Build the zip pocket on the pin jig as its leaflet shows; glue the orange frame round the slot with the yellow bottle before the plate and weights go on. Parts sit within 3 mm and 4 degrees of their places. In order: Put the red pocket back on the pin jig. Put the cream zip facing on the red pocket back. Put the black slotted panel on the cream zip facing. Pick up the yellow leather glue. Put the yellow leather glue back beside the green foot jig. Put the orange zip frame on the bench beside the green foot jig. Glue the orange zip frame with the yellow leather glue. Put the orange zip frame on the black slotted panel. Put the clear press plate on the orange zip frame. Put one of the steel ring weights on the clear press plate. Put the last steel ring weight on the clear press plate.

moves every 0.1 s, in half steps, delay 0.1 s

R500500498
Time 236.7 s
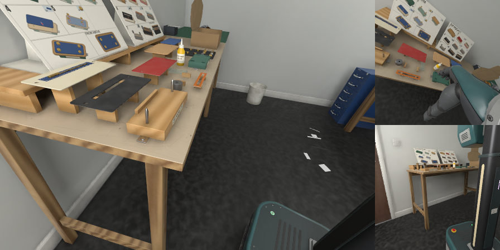C536 R558492426500600499415500552096t515488623i521606624m504606625r487607622l472604602e661429426

B500500503
B502501512
R501502496 B504502525
B506502538
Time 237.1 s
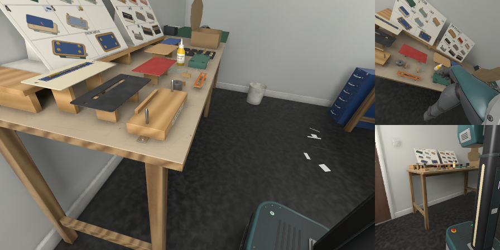C536 R555492425500600499414500550096t515488623i521606624m504606625r487607622l472604602e659429426

B507503549
B508504559
B509505567
B510505574
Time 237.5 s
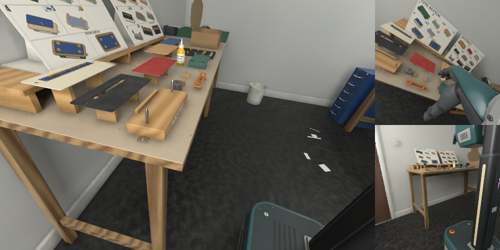C536 R538492412500600499407500537096t515488623i521606624m504606625r487607622l472604602e643429429

B510505578
B511506581
B511506581
B511506580
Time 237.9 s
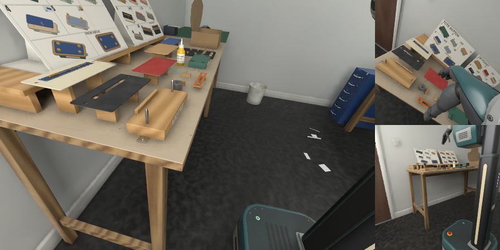C536 R516492388500600499401500515096t515488623i521606624m504606625r487607622l472604602e615429428

B510505576
B509505571
B508504563
B507504554
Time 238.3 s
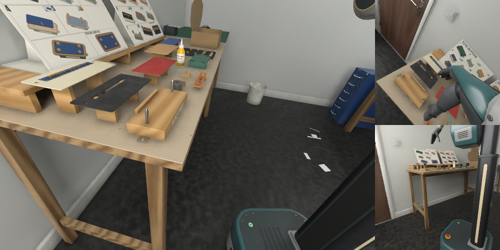C536 R501492360501600499400501494096t515488623i521606624m504606625r487607622l472604602e588429421

B506503544
B505502532
B503501520
hold
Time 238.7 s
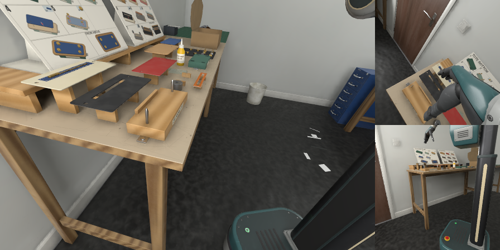C536 R495492344501600499402501482096t515488623i521606624m504606625r487607622l472604602e572429413

hold
hold
hold
hold
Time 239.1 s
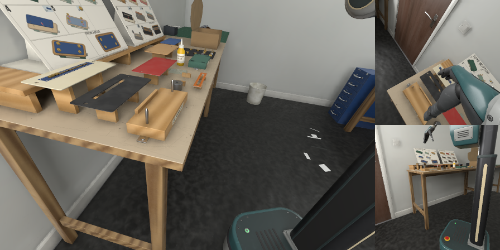C536 R495492344501600499402500481096t515488623i521606624m504606625r487607622l472604602e571429413

hold
Rt500496499i500505498m500502499r500501500
Rt498488494i500514493m500509495r500506497l500502498
Rt501481488i500517489m500515490r500514492l499509494
Rt503481486i500519485m500516488r500516489l499513490
Rt500487489m500515488r500516487l497519483
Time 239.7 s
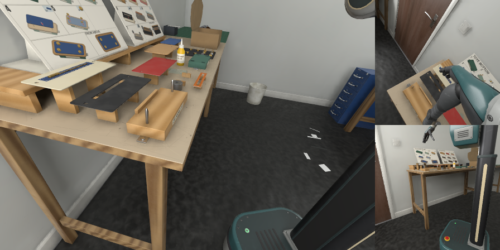C536 R495492344501600499402500481096t515473615i521619617m504617618r487616617l472608600e571429413

Rt500493494i500508492m500510492
Rt497498497r500507494
Rt498499499l500503496
R502502502t500503502i500496503m500497503r500497503l502496504
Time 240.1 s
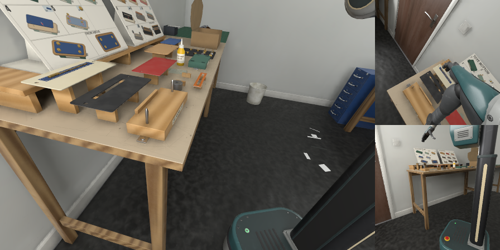C536 R495492344501600499402500481096t514464607i521630607m504630609r487629605l469624585e571429413

R499512513t501509507i500491508m500491508r500490508l502495505
R494524530t501509508i500495505m500496504r500495504l501497503
R488540556500502502500t500503502i500499500m500500499r500496503l500499501
R482554578501506504500t500497498i500497502m500497502r500498502l500498502
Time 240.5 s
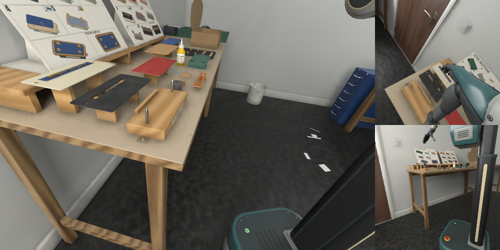C536 R493495348501600499402500481096t515472613i521623613m504624614r487623611l472617592e571431415

R480566593499510506500t501500500i500495504m500495504r500496504
R479572601499512506500t500502502i500496504m500496504
R478574605500512508500i500496503m500496503
R476576606502512508500t500503502r500499500
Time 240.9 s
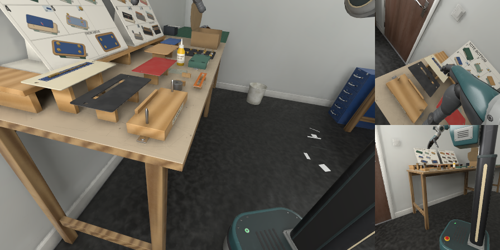C536 R488509368497600499401496488096t515472614i521620616m504621617r487620614l472615594e574443426

R476576604502512508500t500504502
R476574604502512508500t500502501i500498501m500499500e522570536
R476574604502512508500t500501501i500500499e523558528
R476574606502514508500i500501500e518542518
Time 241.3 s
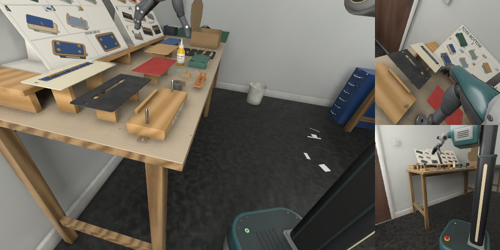C536 R482524391491600499400491497096t515475616i521617617m504618618r487619614l472615594e579460436

R476576606502514508500
R476574604502512508500
R478568595502510508500i500499500
R482560584501510506500
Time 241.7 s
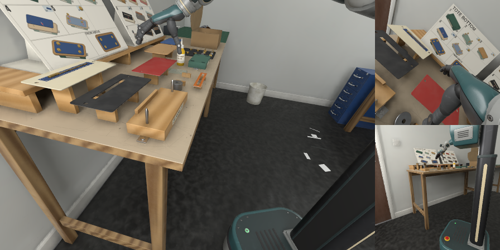C536 R477539413485599500401485506096t515476616i521619617m504618618r487619614l472615594e581468440

R487542562501508504500
R492528539501506504500
R496512517
hold
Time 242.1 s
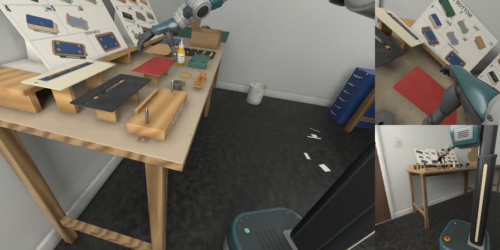C536 R474547425483598501402482511096t515476616i521618617m504618618r487619614l472615594e581473441

R502498498502500500500
hold
R502500498
hold
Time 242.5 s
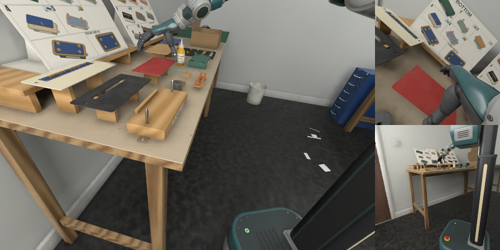C536 R474547425483598502402483511096t515476616i521618617m504618618r487619614l472615594e581474441

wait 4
R503500497
hold
R503500497
hold
hold
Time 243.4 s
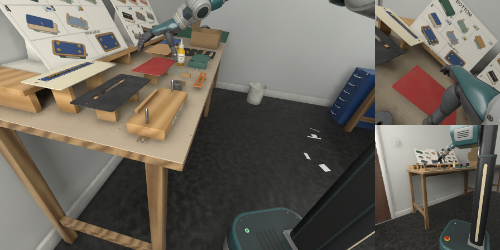C536 R474547425483598502402483511096t515476616i521618617m504618618r487619614l472615594e581474441

R500512500
R496526501
R494542501
R494548501
R498546500500502500500
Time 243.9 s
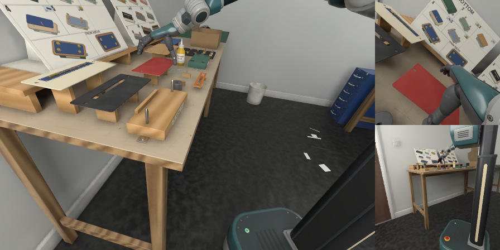C536 R473552425483598502402483511096t515476616i521618617m504618618r487619614l472615594e580478441

R502538498
R505528497
R507520496
R507510496
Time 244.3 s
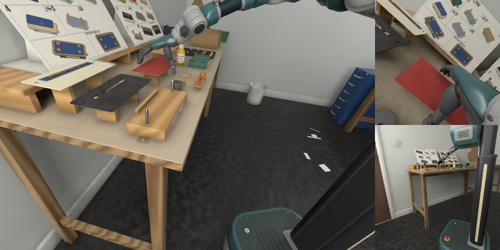C536 R473560426483599502402483512096t515476616i521618617m504618618r487619614l472615594e579485442

hold
hold
hold
Rt494503502i502498502m500498502r499497502
Rt495508504m500495501r498495502
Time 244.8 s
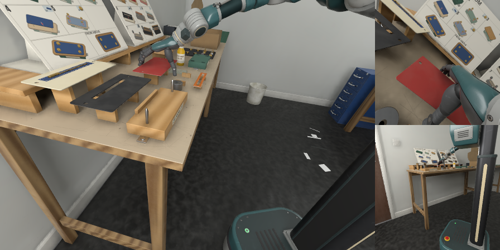C536 R474561425483598502402483512096t515476616i521618617m504618618r487619614l472615594e579485442

Rt495508503m500495501
Rt494509503i500500501m500495501r499495502
Rt496510503i500501500m500496501r500495502
Rt497509503i500502499m500495501r500495502
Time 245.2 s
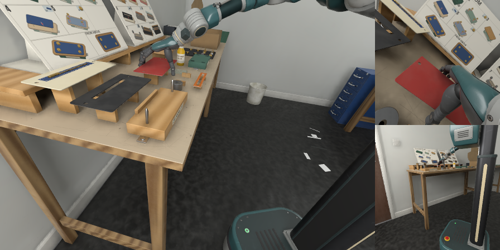C536 R474561425483598502402483512096t508483620i523617618m504613619r486614616l472615594e579485442

R502502500t495510502i500504498r501495502
Rt493510502i500503499
Rt494510502
Rt498509502i500503498
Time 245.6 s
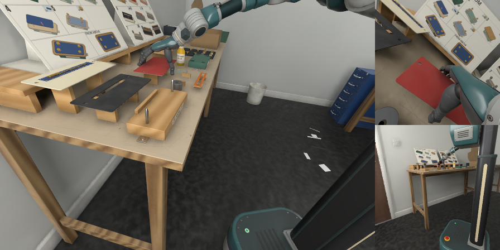C536 R474561425483598502402483512096t503488621i523621617m504613619r486612617l472615594e579485442

Rt501508503i500502499m500496501
Rt502507503r500495501
R502498498
R502482498
R502466491
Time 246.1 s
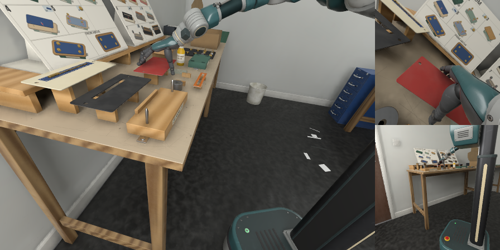C536 R474561426483599502402483512096t503485620i523623616m504614619r486613617l472615594e579485442

R513462458
R527472420500500502500
R536480396
R537486391498502502500
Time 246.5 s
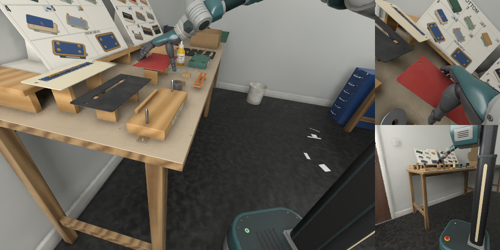C536 R476555418483598502402482512096t504485621i523623616m504614619r486613617l472615594e580480442

R539490389
R539494389
R539492389500500502500
R539494389
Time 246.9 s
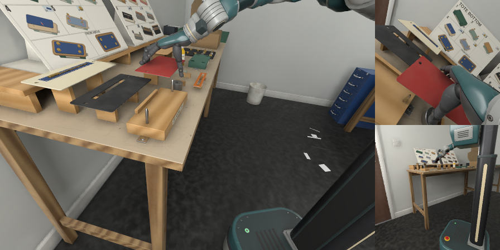C536 R484552395482598502403481513096t504486621i523623616m504614619r486613617l472615594e579487442

R537494389500502502500
R534496396
R527496418
R518496445
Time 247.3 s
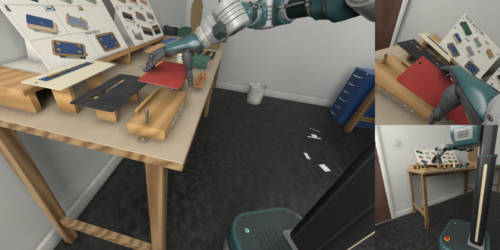C536 R492551373480598502403480514096t504486621i523623616m504614619r486613617l472615594e572510438

R510500473
R506502490
hold
hold
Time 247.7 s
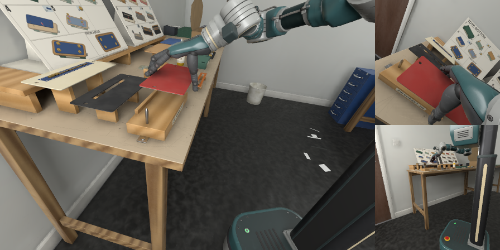C536 R494551366481598502403480514096t504486621i523623616m504614619r486613617l472615594e569518434

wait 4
R500502500
hold
hold
hold
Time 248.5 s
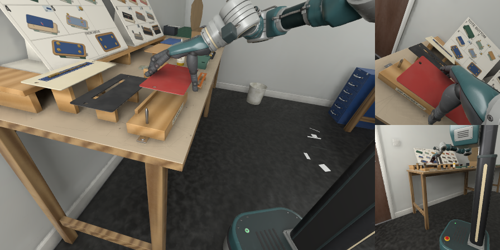C536 R494551366481598502403481514096t504486621i523623616m504614619r486613617l472615594e569518434

R500504480502502498500
R496508462503504497500
R489514443503504495500
R488520439505504495500
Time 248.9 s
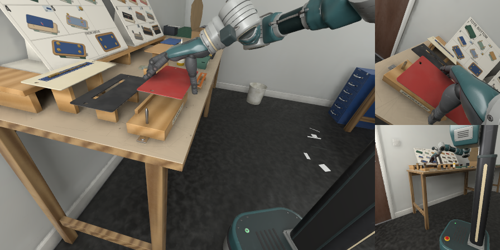C536 R493552362482598504403482515096t504486621i523623616m504614619r486613617l472615594e565523430

R492524455503502495500
R499528478
R501528496
R502528498501500504500
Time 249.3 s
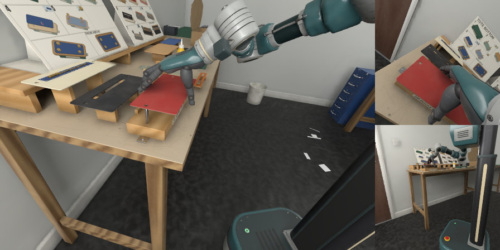C536 R492557354485599506403485516096t504486621i523623616m504614619r486613617l472615594e558533420

R502528500502500510500
R504530499504500518500
R502526500504500520500
R502522498503500516500
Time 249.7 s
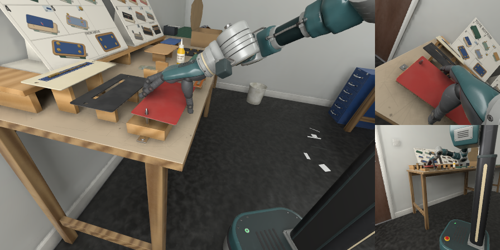C536 R492563354477597507404476516096t504486621i523623616m504614619r486613617l472615594e562535421

R502514498
R502506498501500504500
hold
hold
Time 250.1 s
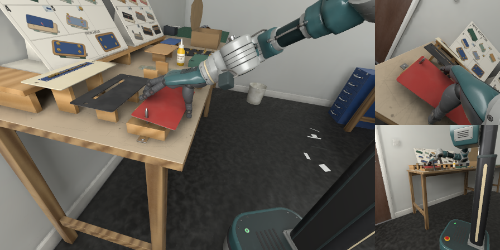C536 R491565354472596509406471516096t504486621i523623616m504614619r486613617l472615594e564537421

Rt499506502i500501499m500496501r500496501
R502498500t500502501m500499501r500499500
Rt500499500i500501500m500501500r500501500
R502496500t500499499i500501499m500501499r500501499l500501499
Rt500498499i500501499m500502498r500502499l500502498
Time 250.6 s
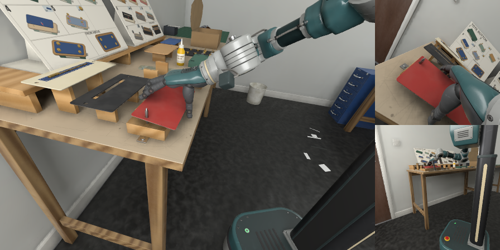C536 R491565354472596508406471516096t504484620i523624615m503615619r486614616l472615594e564537421

R502498498t500498498i500503497m500502497r500502498l500503497
R502498498t502494496i500508493m500506495r500507496l499506494
R502496498t506493496i499503497m500506497r501506496l499505495
R502484500t507494498i499500499m501504499r501504498l500502498
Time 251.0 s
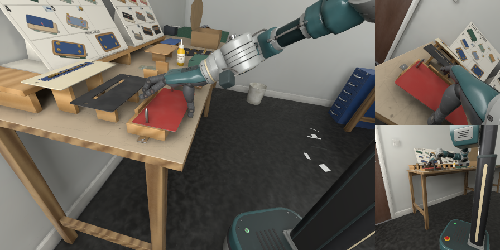C536 R491564354472596508406471516096t504482618i523623615m503618616r486617614l472617592e564536421

R500468500t507497499i499498500m501500501r501500501l500499501
R492440502502500498500t505499500i499499499m500497502r501498502l501497502
R478420503t504500500i500497500m500496503r501497502l500497503e463474498
R448412507499498494500i500498499m500497503l500498502e451466490
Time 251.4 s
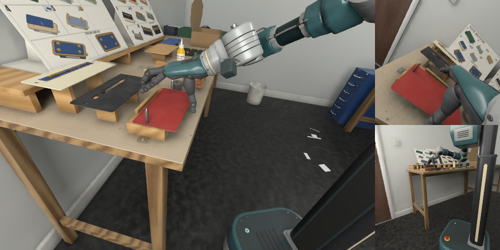C536 R491557355472596509406471516096t513476616i521619618m504621615r487620613l472617592e561535421

R419420514496498493500e448468485
R397438517496498493500
R385458519498496492500
R380476521498496492500
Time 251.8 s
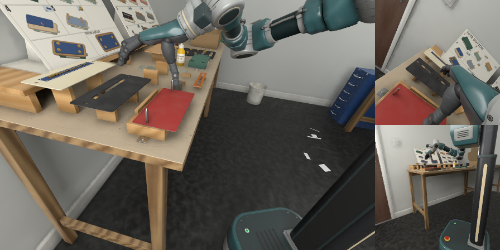C536 R476541357477597507404476515096t515476616i521617617m504618618r487618614l472615594e551529417

R376488521496498493500
R376498521496498493500
R378500521497496495500
R387500519499496496500
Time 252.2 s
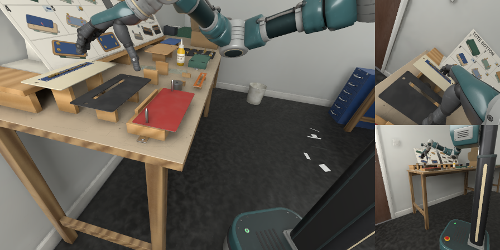C536 R450537362484599504402483513096t515476616i521617617m504618618r488618614l472615594e539526408

R402500518499498496500
R427498512500500498500
R453496508500500498500
R478496503
